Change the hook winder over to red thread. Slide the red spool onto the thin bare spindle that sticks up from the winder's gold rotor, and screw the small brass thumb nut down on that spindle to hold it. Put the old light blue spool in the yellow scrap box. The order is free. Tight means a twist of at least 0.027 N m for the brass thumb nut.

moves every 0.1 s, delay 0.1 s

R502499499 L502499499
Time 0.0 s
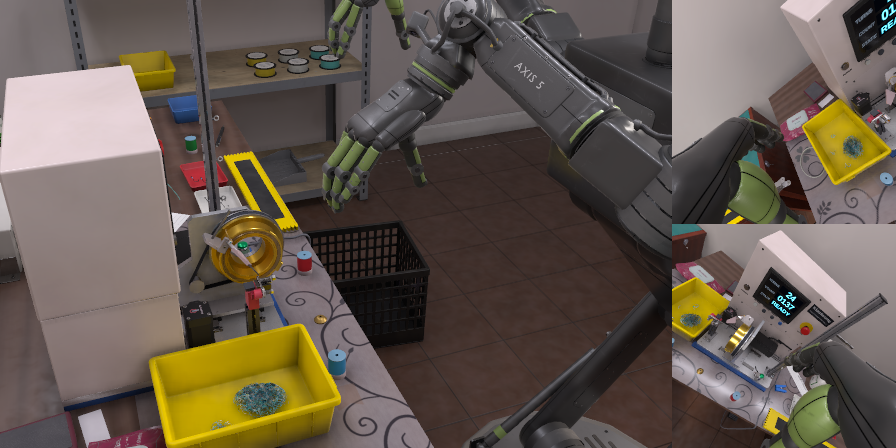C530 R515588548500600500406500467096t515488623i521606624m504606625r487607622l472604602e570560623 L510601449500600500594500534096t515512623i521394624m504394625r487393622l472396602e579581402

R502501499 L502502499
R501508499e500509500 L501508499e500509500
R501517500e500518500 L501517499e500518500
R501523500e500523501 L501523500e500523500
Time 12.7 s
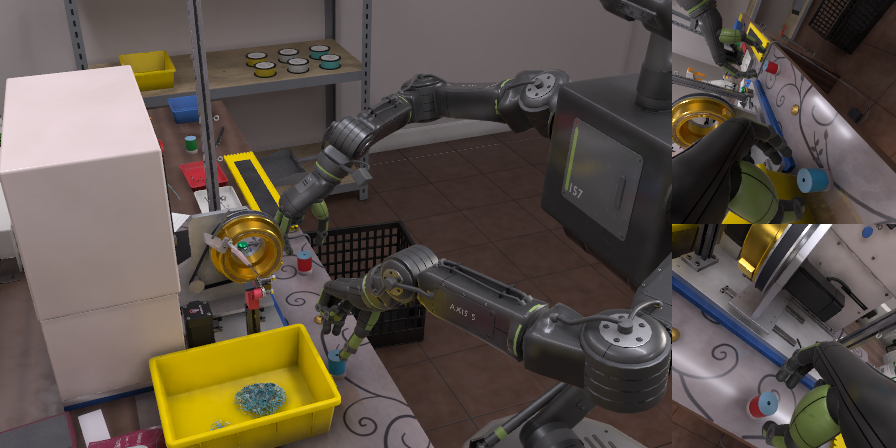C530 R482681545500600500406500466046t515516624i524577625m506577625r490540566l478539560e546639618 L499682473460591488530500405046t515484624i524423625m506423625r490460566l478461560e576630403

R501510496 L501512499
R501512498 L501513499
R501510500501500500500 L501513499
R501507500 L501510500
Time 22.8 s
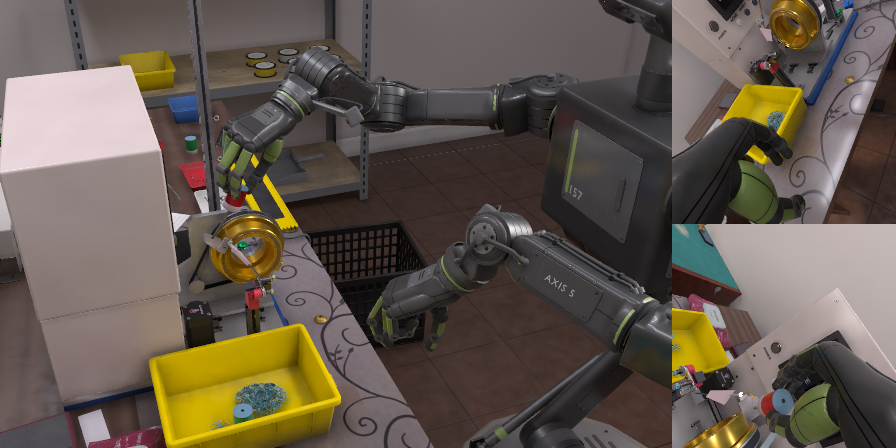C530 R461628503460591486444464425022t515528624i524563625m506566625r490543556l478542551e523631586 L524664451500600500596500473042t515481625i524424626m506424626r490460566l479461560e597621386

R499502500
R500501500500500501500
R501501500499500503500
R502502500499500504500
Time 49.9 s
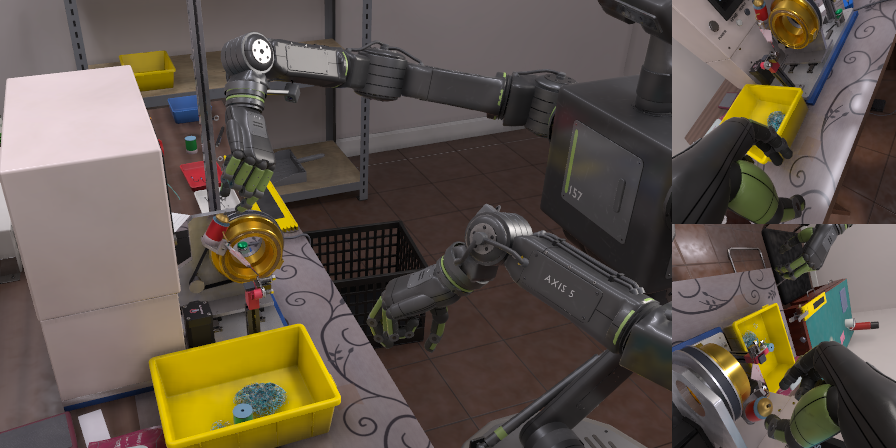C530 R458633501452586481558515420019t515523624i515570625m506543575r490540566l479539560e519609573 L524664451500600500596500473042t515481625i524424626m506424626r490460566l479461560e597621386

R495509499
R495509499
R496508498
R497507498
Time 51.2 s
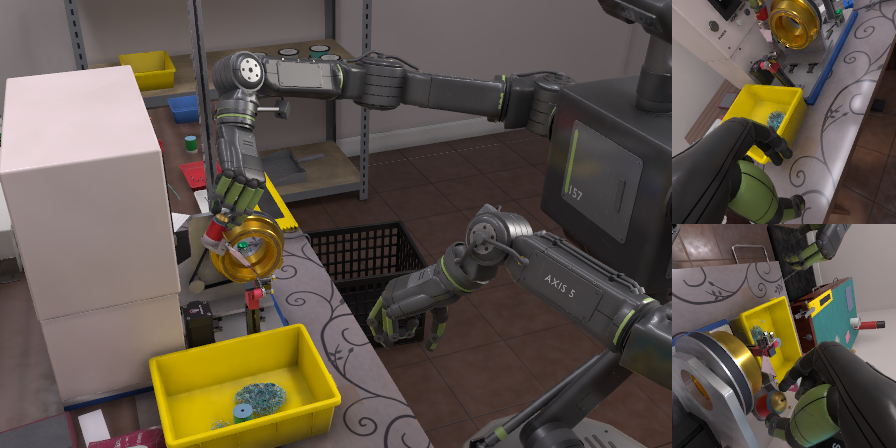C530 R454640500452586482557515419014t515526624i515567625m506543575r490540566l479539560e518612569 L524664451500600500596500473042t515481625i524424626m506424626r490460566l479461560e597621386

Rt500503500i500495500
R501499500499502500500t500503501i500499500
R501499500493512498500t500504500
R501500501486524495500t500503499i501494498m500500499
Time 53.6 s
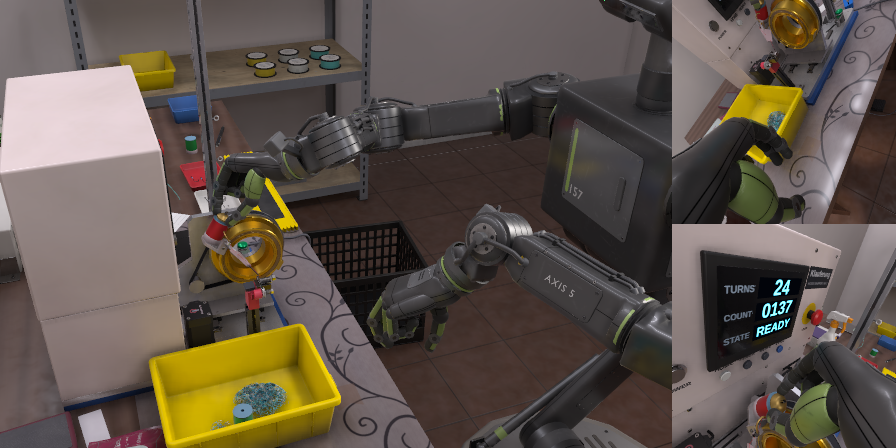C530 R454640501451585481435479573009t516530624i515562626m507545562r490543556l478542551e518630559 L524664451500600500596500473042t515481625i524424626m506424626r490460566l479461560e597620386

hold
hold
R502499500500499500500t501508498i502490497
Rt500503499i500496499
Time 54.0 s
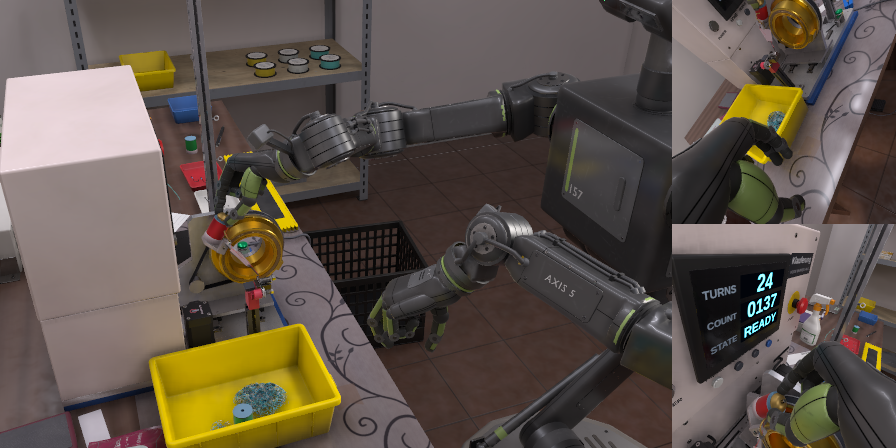C530 R454639501451586482443485581009t516530624i515562626m507545562r489543556l478542551e518630555 L524664451500600500596500473042t515481625i524424626m506424626r490460566l479461560e597620386

R501500500t500499500i500501500
Rt500497500i500503500
Rt500495500i500504500
Rt500494500i500507499m500500502r500499502l500499501
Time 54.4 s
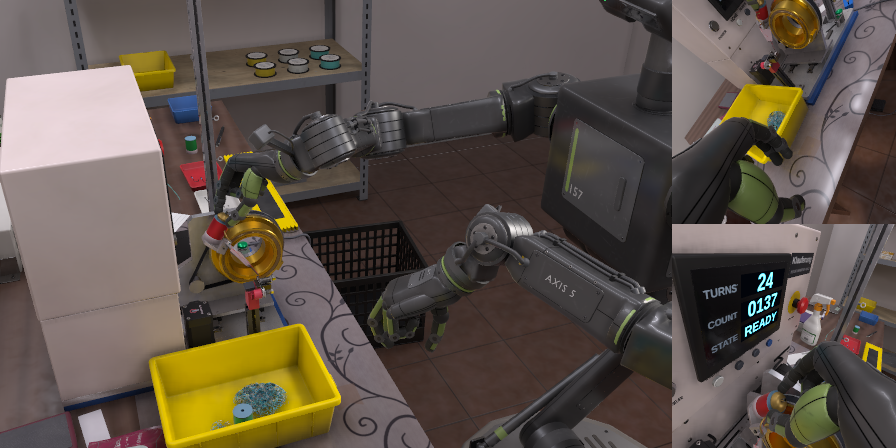C530 R454640500451586482443485581011t516529624i515565626m507545562r489543556l478542551e518630555 L524664451500600500596500473042t515481625i524424626m506424626r490460566l479461560e597620386

Rt500496500i500507499m500499506r500498506l501498505
Ri500504500m500501507r500499505l500499504
R501498501501499500500i500500501m500500506l500499502
R501498501506489502500i500498500m500500505r500500502l501498503e499497513
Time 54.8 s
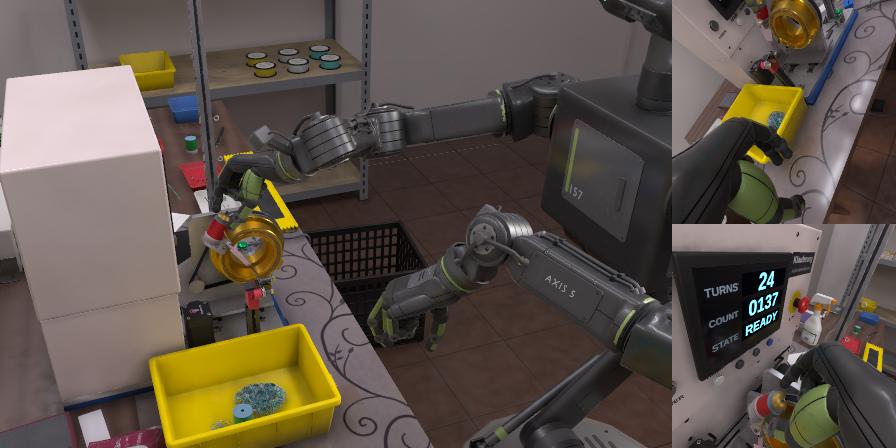C530 R454640500452586482442485580020t515523624i515572625m507545569r490541561l478540555e518630555 L524664451500600500596500473042t515481625i524424626m506424626r490460566l479461560e597620386

R500499501513476505500m499499504
R500499502518466507500m499499503r500500502
R500500501521461507500r500500502l500500501
R500500501523458508500m500500501r500500502l500501501e506495545
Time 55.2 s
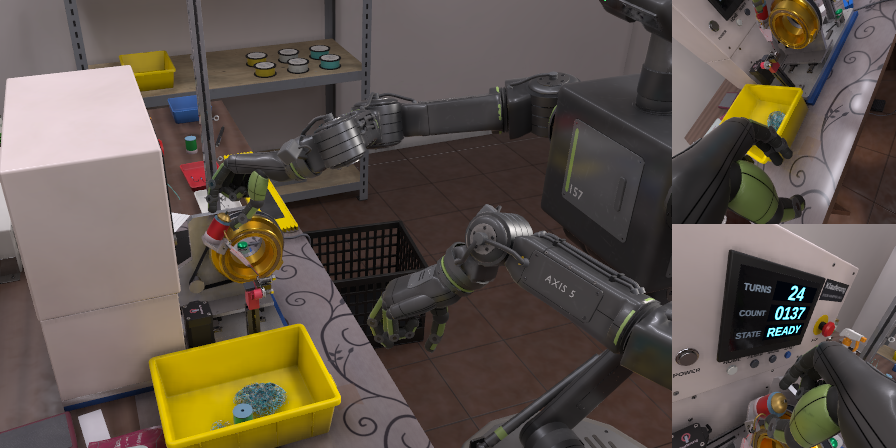C530 R454640500452586482419464547019t515523624i515570625m506544573r490541563l479538558e518630566 L524664451500600500596500473042t515481625i524424626m506424626r490460566l479461560e597620386

R501500501524457508500r500500502
R501499501523458508500l501501501
R500499500523458508500r500499501e510487534
R500499500521460507500l500500501
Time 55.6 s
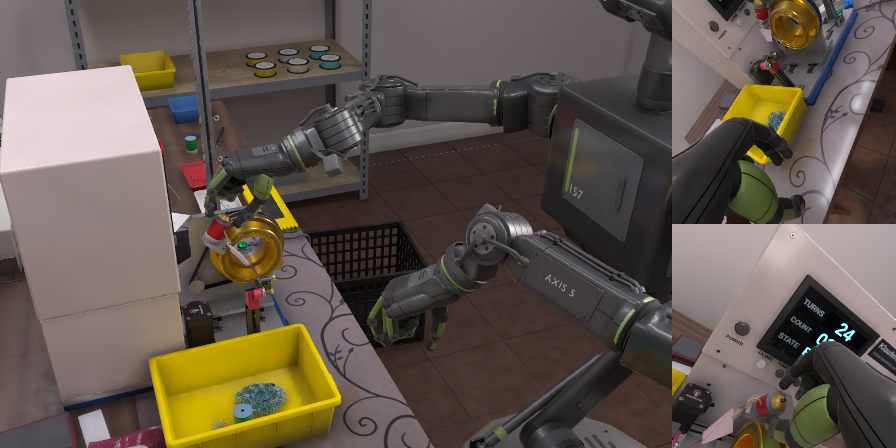C530 R454640501452586482415449485019t515523624i515570625m506544574r490541565l479539559e522627585 L524664451500600500596500473042t515481625i524424626m506424626r490460566l479461560e597620386

R501499501520462507500e507477521
R501499501518466506500
R500498502516471505500t499500500
R499497502514473505500t496499500
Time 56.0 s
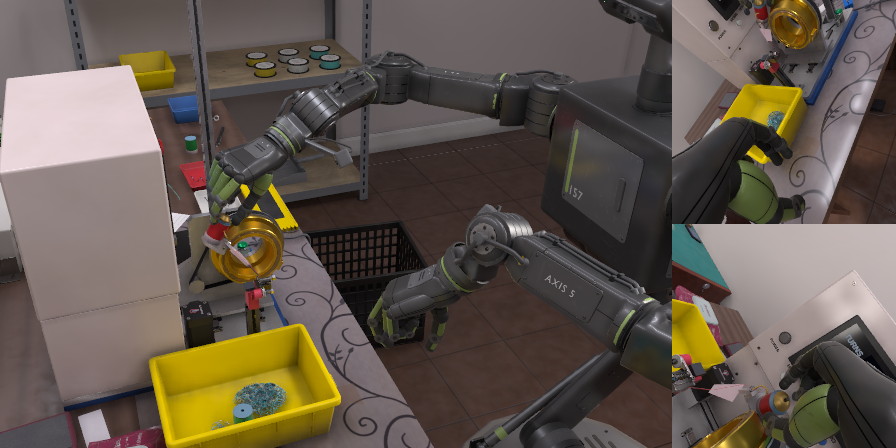C530 R455640500452586482451457424018t518524624i515570625m506544574r490540566l478539560e525619594 L524664451500600500596500473042t515481625i524424626m506424626r490460566l479461560e597621386

R499499501514474505500t496498501
R499499501514473505500
R501498499515472505500t500499500
R502497499516470506500t501500500e490508477
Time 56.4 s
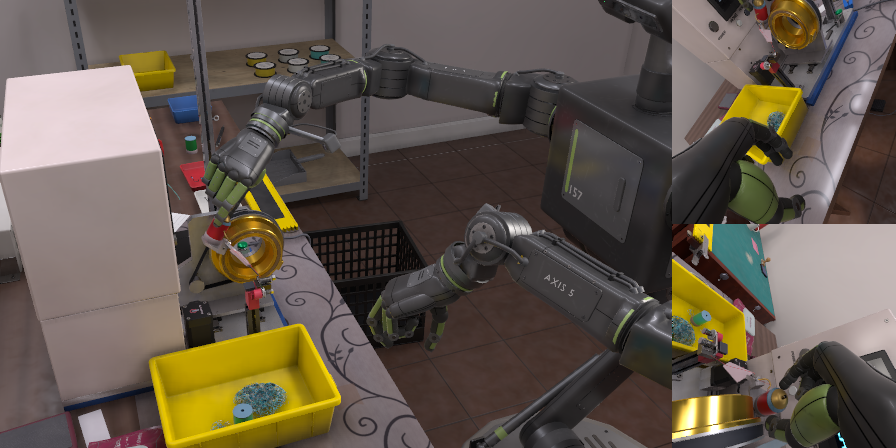C530 R454640501452586482488473404019t514523625i515570625m506544574r490540566l478539560e524615592 L524664451500600500596500473042t515481625i524424626m506424626r490460566l479461560e597621386

R502498499519465507500
R502499500521461507500
R502497500520463507500
R502496500516471506500
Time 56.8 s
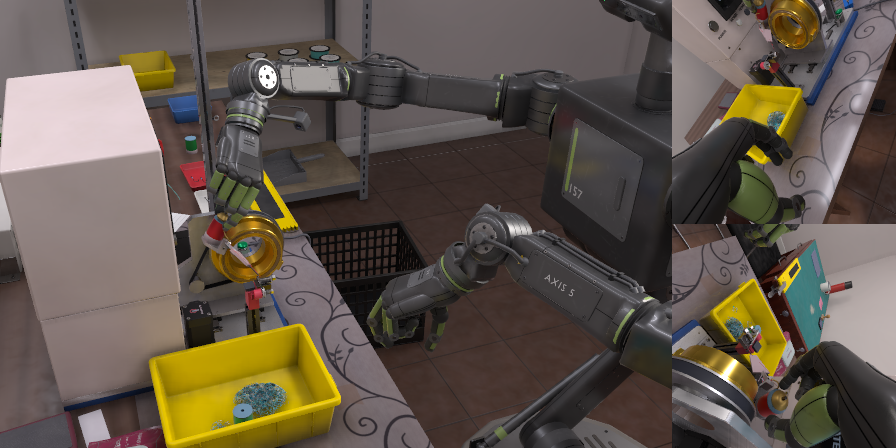C530 R454640501452586481540502409019t515523625i515570625m506544574r490540566l478539560e520616579 L524664451500600500596500473042t515481625i524424626m506424626r490460566l479461560e597620386

R502498500509484504500
hold
R501499502
R501498501501500500500
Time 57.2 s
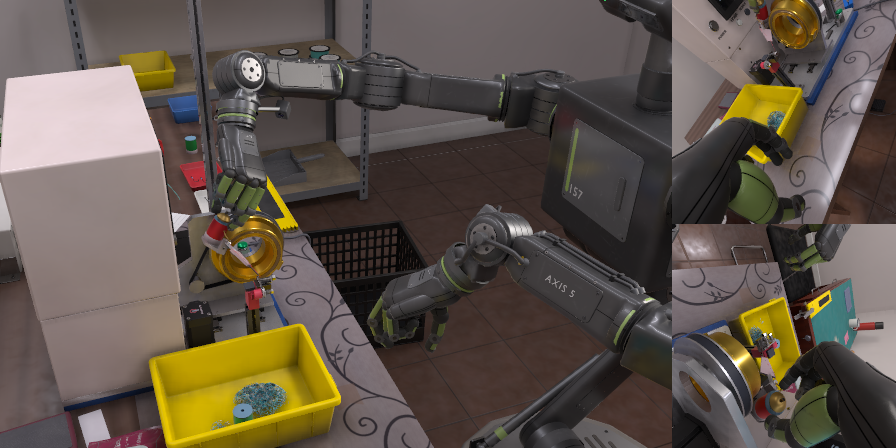C530 R454640500452585481558515420019t515523625i515570625m506544574r490540566l478539560e518612570 L524664451500600500596500473042t515481625i524424626m506424626r490460566l479461560e597620386

hold
R501499500
Rt500506500i499496500
R502499501
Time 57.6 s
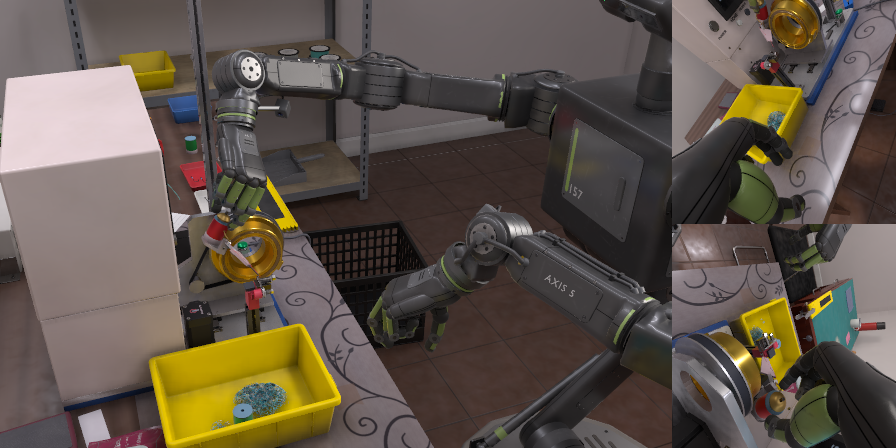C530 R454640500452586482558515420019t515523625i515570625m506544574r490540566l478539560e518612569 L524664451500600500596500473042t515481625i524424626m506424626r490460566l479461560e597620386

R502498501t500505500i500496500
Rt500505500i500495500
Rt500505500
R502499500t500500499i500495500
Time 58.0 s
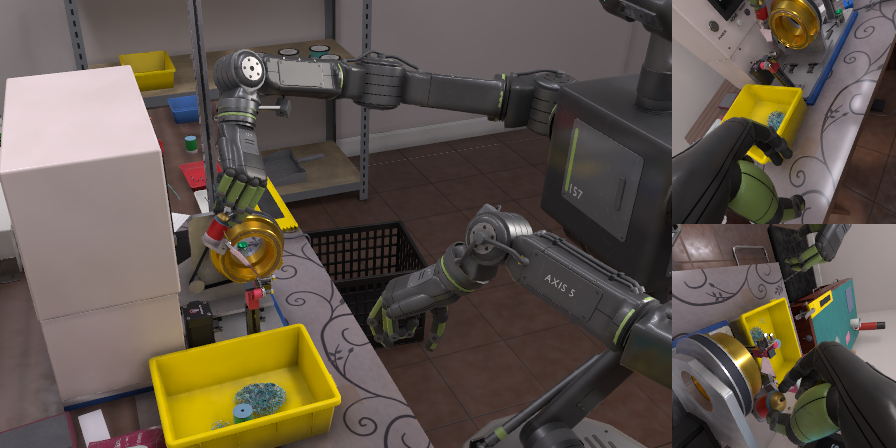C530 R454639501452586482558515420010t515529625i515565625m506544574r490540566l478539560e518612570 L524664451500600500596500473042t515481625i524424626m506424626r490460566l479461560e597620386

R502499500498503500500t500503499i500497499
R501500500492514498500t501508498i501494498m500500499r500500499l501500499
R501500500486526495500t501514497i501491497m500500497r500500497l501500497
R501500501481535493500t501514496i501490497
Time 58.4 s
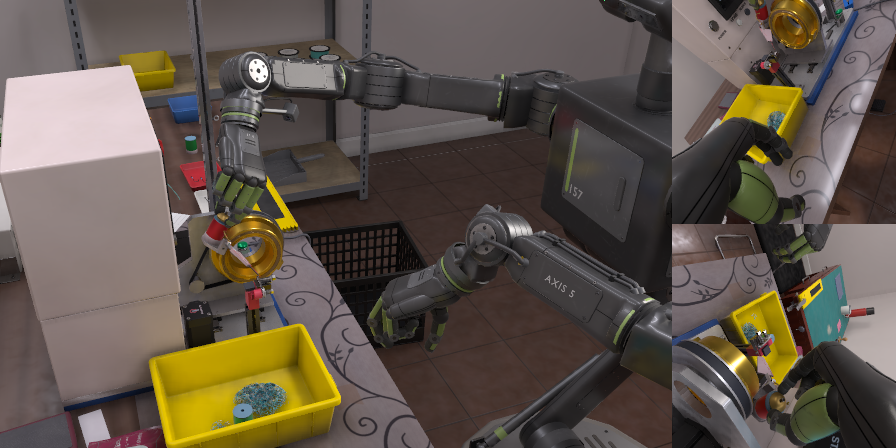C530 R454639500451585482545507411009t515530624i515563625m506544573r490540565l479539559e519614573 L524664451500600500596500473042t515481625i524424626m506424626r490460566l479461560e597620386

R501500500478539493500m500500497r500500497l501500497e510511538
R501499500479536493500i502490497m500500497r500500497
R501499500482531494500t502511497m500500497l501501498
R501500500484529494500t502510497m500500497r500500497l500500498
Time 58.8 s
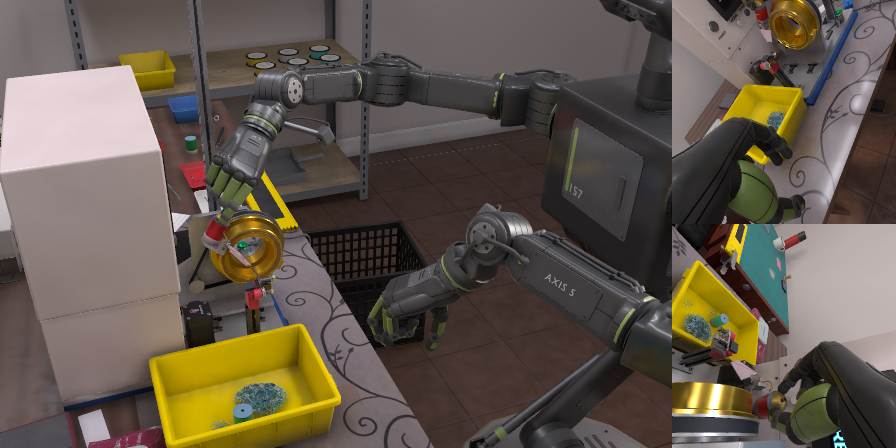C530 R455639501452586482493476403007t514531624i515564625m506544569r490540561l479539555e523618589 L524664451500600500596500473042t515481625i524424626m506424626r490460566l479461560e597620386

R501499500484529494500t502509498i501491498m500500497l500500498
R501499500484528495500m500500497r500501497l500500498
R501499500484529495500t502510497i501490497m500500497l500501498
R501499500483532494500t502511497i501489497m500500497
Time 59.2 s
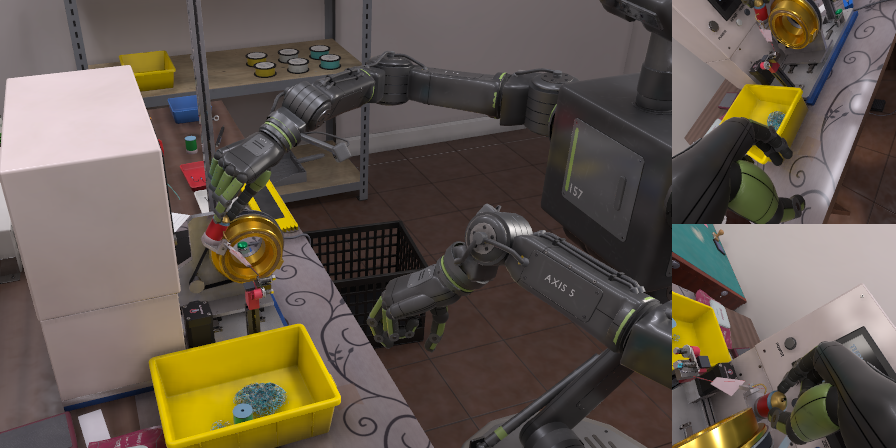C530 R455639500452586482457459419008t515531624i516564625m506544566r490540559l479539553e525619594 L524664451500600500596500473042t515481625i524424626m506424626r490460566l479461560e597620386

R501498500481535494500m500501498r500501499l500501499
R501498500479538493500l500501499
R501498500477541492500
R501498500476543492500r500501499l500501499
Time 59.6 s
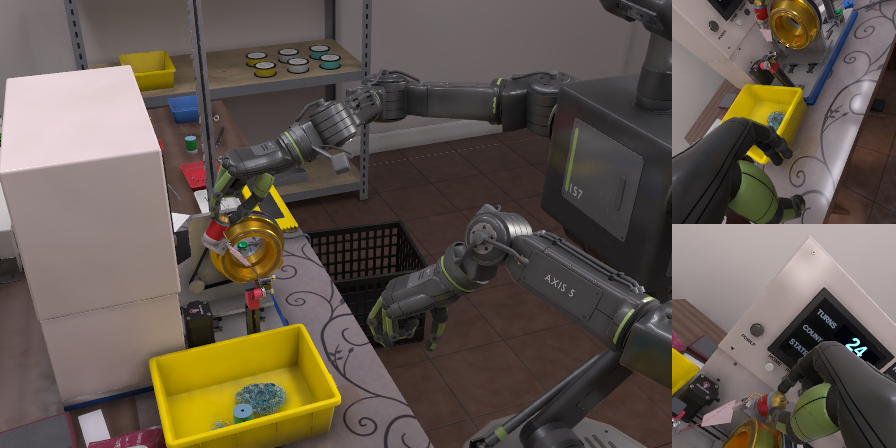C530 R455640500452586481422449464008t515532624i515564625m506545563r490541557l478541551e523626589 L524664451500600500596500473042t515481625i524424626m506424626r490460566l479461560e597620386

R501497501476544492500
R501497501477543492500e491505452
R502497500477543491500
R502497500479539492500
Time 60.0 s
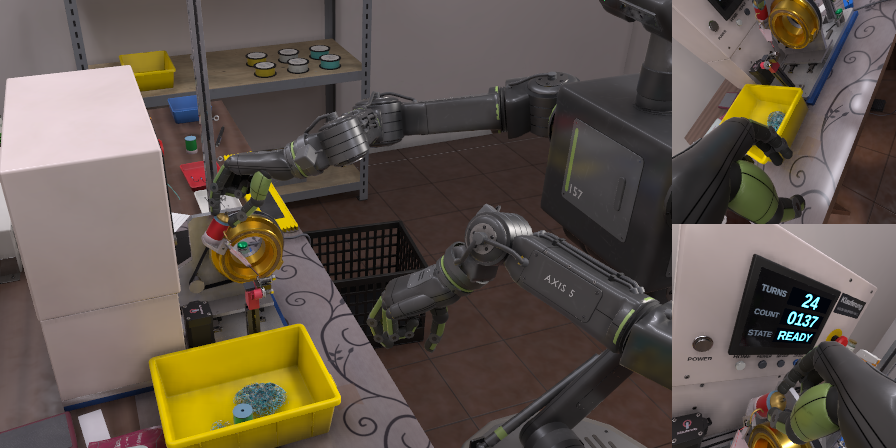C530 R454640500452585481418464545008t515531624i515564625m506545563r490542556l478542551e519632572 L524664451500600500596500473042t515481625i524424626m506424626r490460566l479461560e597620386

R502498500482533494500
R502498501489521496500
R502498500496509498500
Rt502510497r499501500
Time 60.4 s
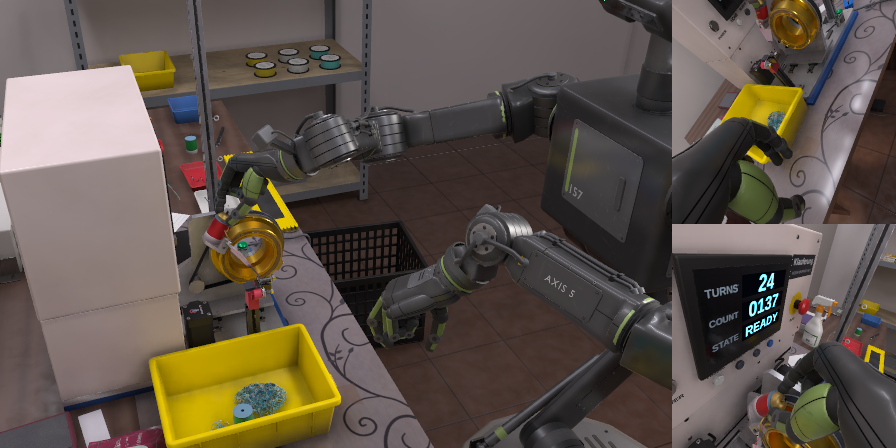C530 R455639501451585482442484580008t515531624i515564625m506545563r490542556l478542551e518632555 L524664451500600500596500473042t515481625i524424626m506424626r490460566l479461560e597620386

Rt502507498i501492498
Rt502505499i501494499
Rt500503499i500497499
Rt499500500i500500499r501499500
Rt499497500i500502500
R501499501t500495500i500504500
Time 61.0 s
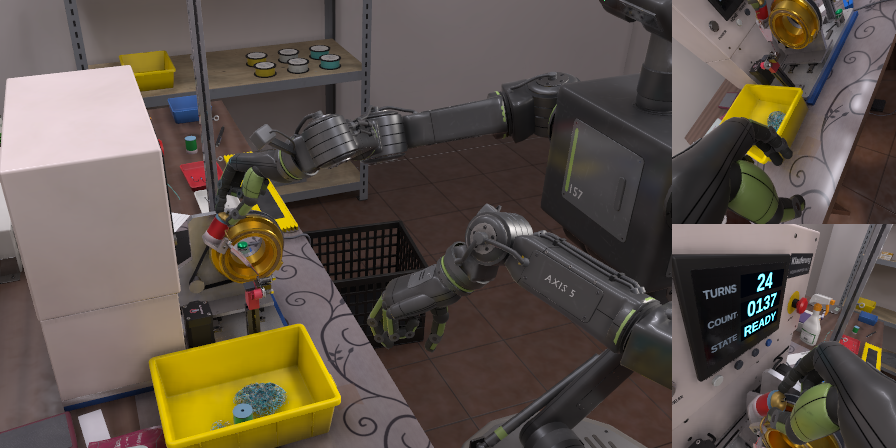C530 R455639500451586482443484581009t515531624i515566625m506545563r490543556l478542551e519632554 L524664451500600500596500473042t515481625i524424626m506424626r490460566l479461560e597620386

Rt500493500i500505500m500500502r500499502l500499501
Rm500500506r500499506l501498505
Ri500501500l500499504
R501499501500499500500m500500506l500500504e499496502
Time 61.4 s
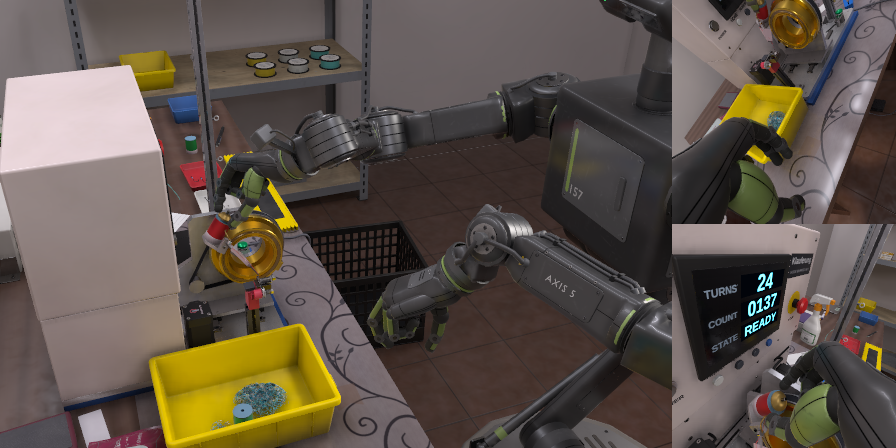C530 R455639500451586482443484580018t515524624i515571625m506545566r491541559l478540552e519632554 L524664451500600500596500473042t515481625i524424626m506424626r490460566l479461560e597620386

R500499501505491502500m500500503r499500502l501499504
R500499501512479504500m500500502r499500502l501499504
R500500501517468506500m500500502r500500502
R500500502521462507500r500500502
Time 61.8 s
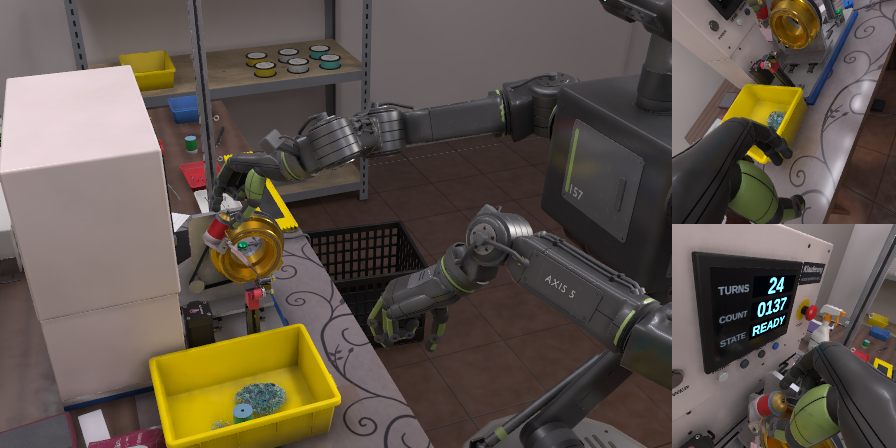C530 R455639500452586482432476569019t515523624i515571625m506544571r490541563l479539558e518631560 L524664451500600500596500473042t515481625i524424626m506424626r490460566l479461560e597620386

R501500502523459508500m500500502r500500502l500500501e505494547
R501500501523457508500
R501499501523457508500
R501499501523457508500m500499501
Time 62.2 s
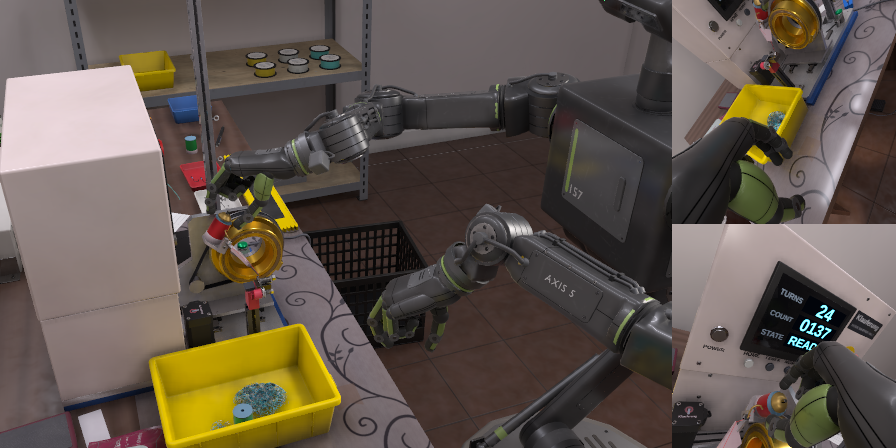C530 R455640500452586482412452507019t515523624i515571625m506544573r490541566l479539560e520630579 L524664451500600500596500473042t515481625i524424626m506424626r490460566l479461560e597621386

R500499500522459508500
R500499500520462507500e507480521
R501499501519465506500
R500498501517469506500e503477507 Le499500500
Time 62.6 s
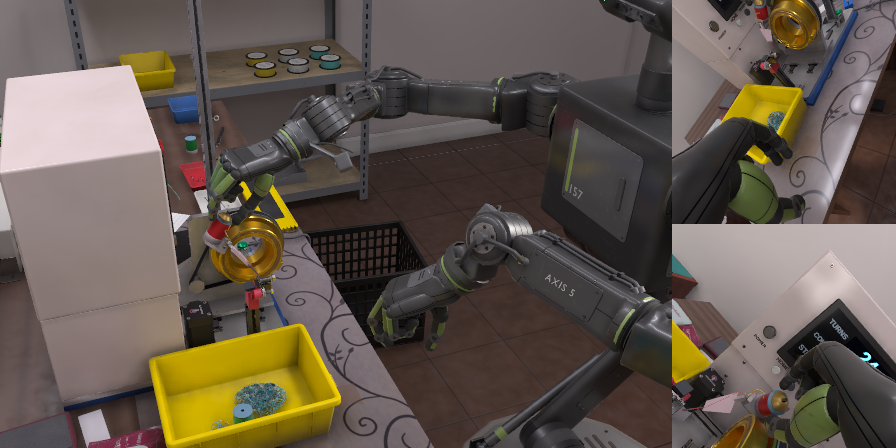C530 R455640500452586482435452441019t515523624i515571625m507543574r490541566l479539560e524624592 L524664451500600500596500473042t515481625i524424626m506424626r490460566l479461560e597620386

R500499501515472505500
R500498502515472505500
R500498501515472505500
R500498499515471505500
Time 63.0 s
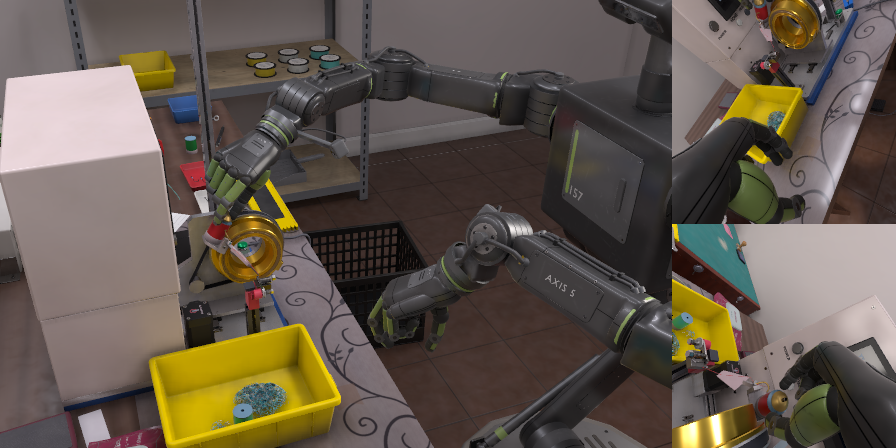C530 R455640501452586482473466410017t515524624i515571625m507543574r490541566l479539560e525616593 L524664451500600500596500473042t515481625i524424626m506424626r490460566l479461560e597620386

R501498499516469506500
R502497499519464507500
R502497500522461508500
R502497500520464508500
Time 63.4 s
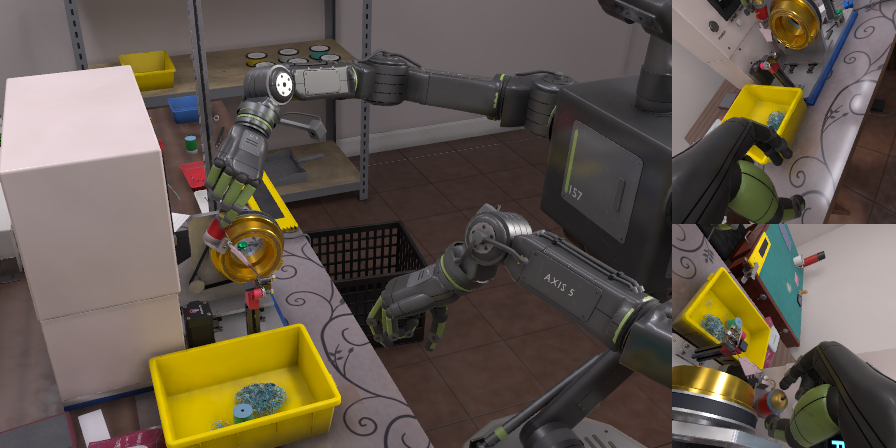C530 R454640501452586482520491403018t515523624i515570625m507543574r490541566l479539560e521616584 L524664451500600500596500473042t515481625i524424626m506424626r490460566l479461560e597620386

R502498500516472506500
R502499500509485503500
R501498501503495501500
hold
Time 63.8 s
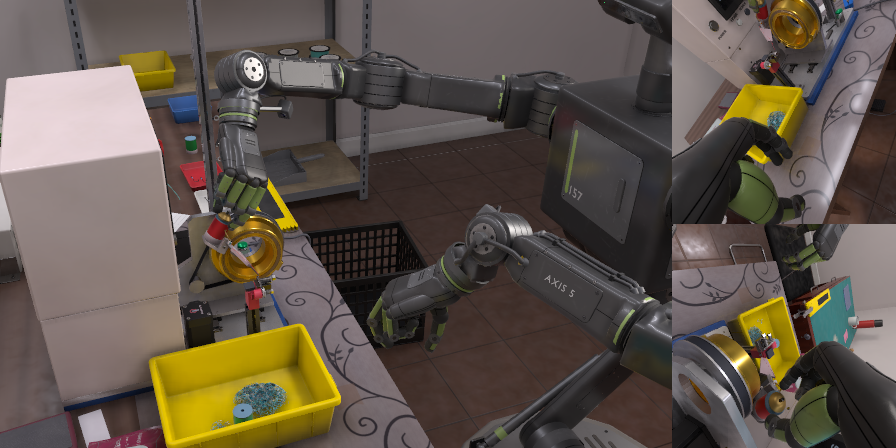C530 R455639500452586481556514419018t515523624i515570625m507543574r490541566l479539560e518612570 L524664451500600500596500473042t515481625i524424626m506424626r490460566l479461560e597620386

R501499501
Rt500505500i500495500
R502499501
R503498502t500505500i500495500
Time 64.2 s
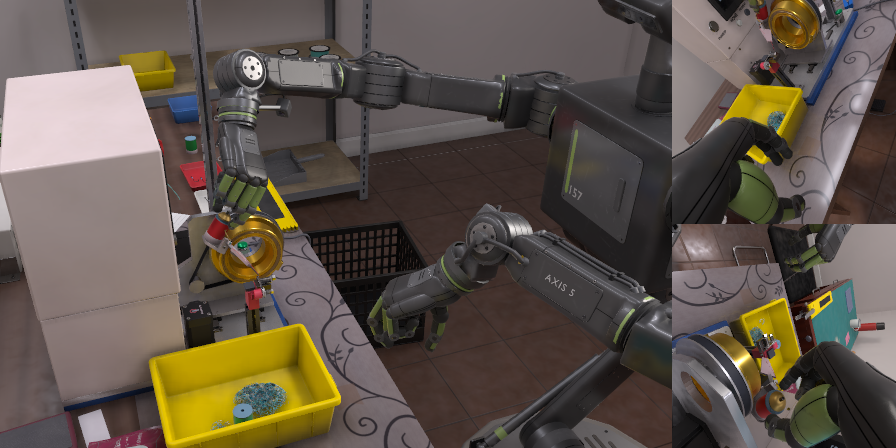C530 R455639501452586481558515420017t515524624i515569625m507543574r490541566l479539560e518612570 L524664451500600500596500473042t515481625i524424626m506424626r490460566l479461560e597620386

Rt500504500i500495500
R501499501t500504500i500495500
Rt500504500i500499500
R501499500498504499500t500503499i501495498
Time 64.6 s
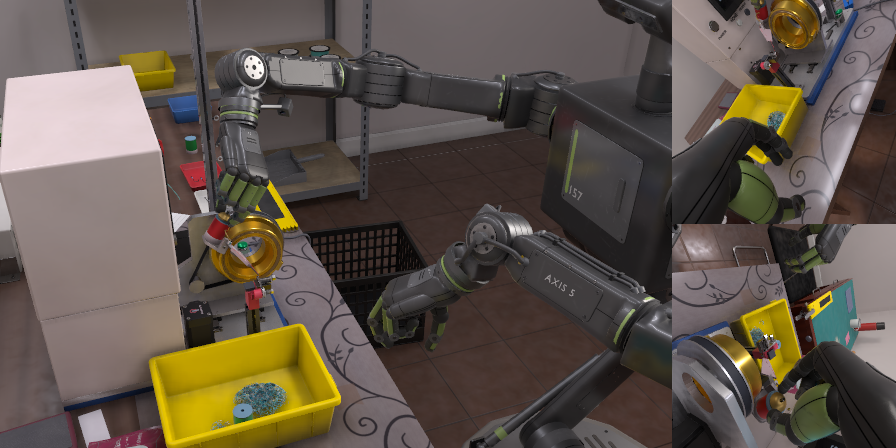C530 R455639501452586482558515420009t515530625i515565626m507543574r490541566l479539560e518612571 L524664451500600500596500473042t515481625i524424626m506424626r490460566l479461560e597620386

R501500500491516497500t501507498i502490497m500500498r500500498l500500498
R501500500484528495500t501511496i502487496m500500497r500500497l501500497
R501499501480535493500i501489497m500500497r500500497e509513539
R500499501479538493500t501511497m500500497r500500497l501501497
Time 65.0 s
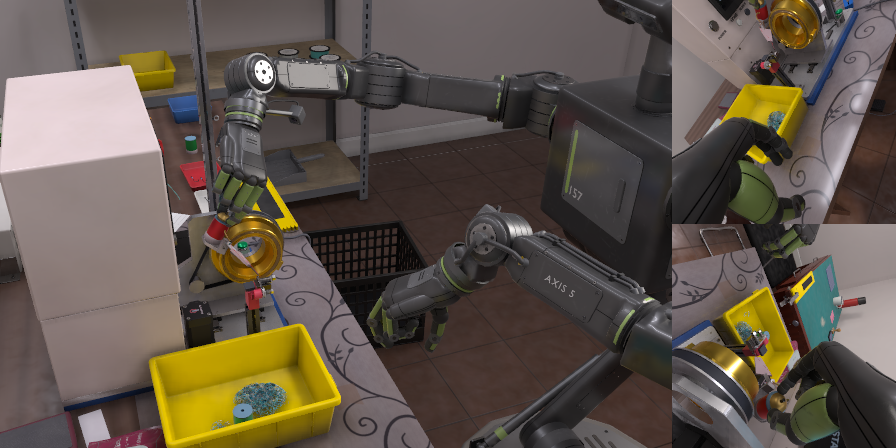C530 R455639501452586482538502408008t515530624i516563625m507543572r490541564l479539558e520615579 L524664451500600500596500473042t515481625i524424626m506424626r490460566l479461560e597620386

R500500501481536494500m500500497r500500497
R501500502483532494500i502488497m500500497r500500497l500500498
R501500502483529495500m500500497r500500497l500500498
R500500501484529495500
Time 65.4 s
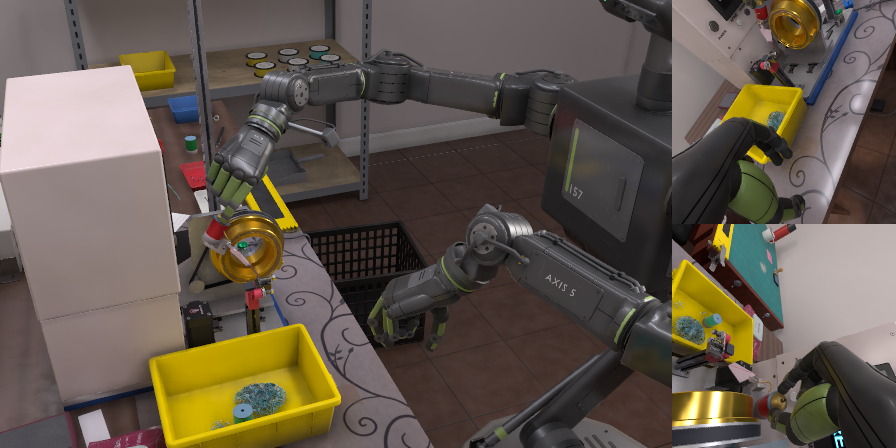C530 R455639501452586482486473405007t514531624i515564625m507544568r490541560l479540555e524618592 L524664451500600500596500473042t515481625i524424626m506424626r490460566l479461560e597620386

R500500501484530494500m500500497r500501497l500501498e501528500 Le499499500
R501500500483531494500e499544492
R500500500480536493500e498547481
R500499501477542492500t503509497m500501498r500501499l500501499
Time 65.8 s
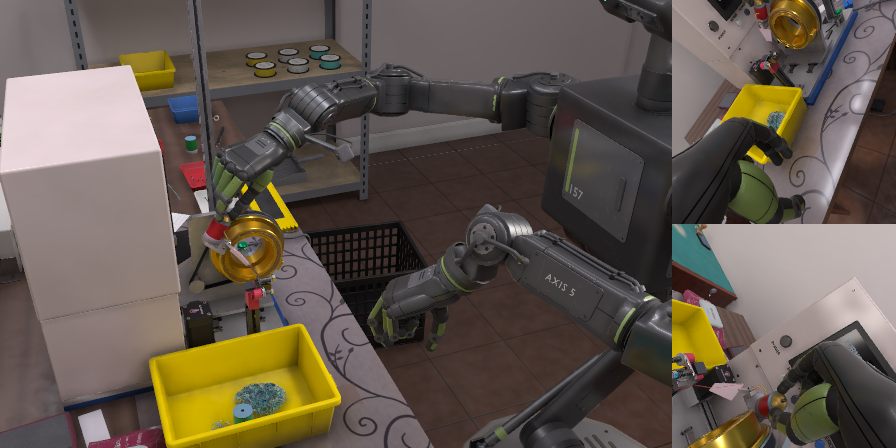C530 R456639500452586481446454430007t514531624i516564626m507544565r490541557l478541552e525627593 L524664451500600500596500473042t515481625i524424626m506424626r490460566l479461560e597620386

R501499502477543492500
R501499501480538493500
R501499501487526495500
R501499501495511498500
